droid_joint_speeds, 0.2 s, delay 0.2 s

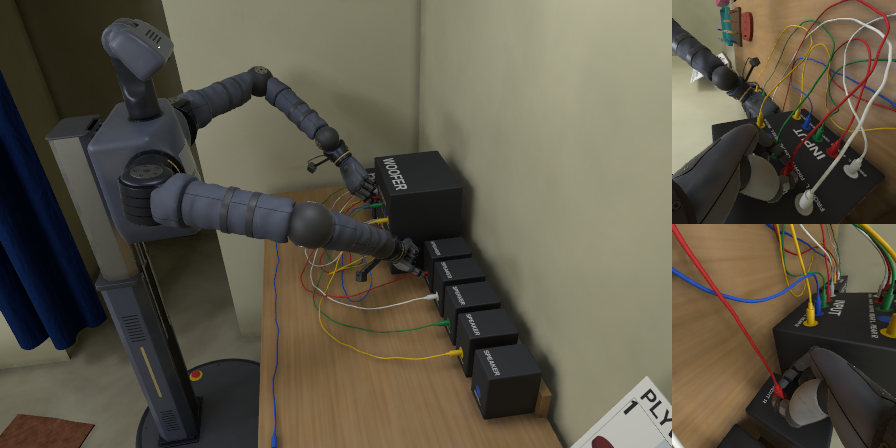R joints 82 22 -124 71 44 -8 -13, 678 -89 50, 71 -13 -69, -1 98 -20, 4, tips 16 34 124, 16 63 126, 6 45 63, -10 43 55, -22 42 50. L joints 96 46 -119 102 72 -19 -47, 601 148 177, 70 6 -71, 11 97 20, 5, tips 17 -33 124, 16 -62 126, 6 -45 63, -10 -43 56, -22 -42 51. Torso joints 724. Base. Camera 335 -1157 915, 10 84 -53, 98 -16 -7

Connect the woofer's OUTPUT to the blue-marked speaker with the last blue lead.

[0.00, 0.00, 0.00, 0.00, 0.00, 0.00, 0.00, 0.88, 0.000, 0.000, 0.000, 0.002, -0.006, -0.001, 0.000, -0.002, 0.025, 0.000, -0.003, 0.019, 0.004, -0.005, 0.011, 0.00, 0.00, 0.00, 0.00, 0.00, 0.00, 0.00, 0.89, 0.000, 0.000, 0.000, 0.000, 0.000, 0.000, 0.000, -0.007, 0.013, 0.000, 0.000, 0.000, 0.004, 0.002, 0.013, 0.000, 0.000, 0.000, 0.00]
